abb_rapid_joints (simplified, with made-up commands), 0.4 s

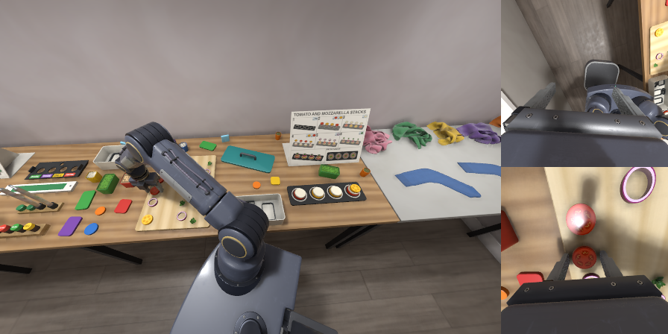R joints 6 61 -13 65 -10 51 64, 596 -308 789, 0 0 -100, -93 -36 0, 59. L joints 68 -14 65 81 -8 103 -5, 335 271 1249, 0 0 -100, 0 -100 0, 110. Torso joints 517. Base. Head -70 52. Camera -2 -71 1523, 21 -58 -79, -94 -34 0
T_ROB_R: MoveAbsJ [5.6,61.0,-13.4,65.1,-10.2,50.8,63.5], v10, fine, tool0;
T_ROB_R: g_MoveTo 58.7;
T_ROB_L: MoveAbsJ [68.0,-13.6,65.4,81.4,-7.9,103.1,-5.0], v10, fine, tool0;
T_ROB_L: g_MoveTo 110.0;
Set_torso [516.5];
Set_base [0.0,0.0,0.0];
Set_head [-70.1,52.0];

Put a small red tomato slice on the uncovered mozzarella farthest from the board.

T_ROB_R: MoveAbsJ [5.7,61.0,-13.4,65.1,-10.2,51.0,63.5], v10, fine, tool0;
T_ROB_R: g_MoveTo 47.4;
Set_base [0.0,0.1,0.0];
Set_head [-70.0,51.9];
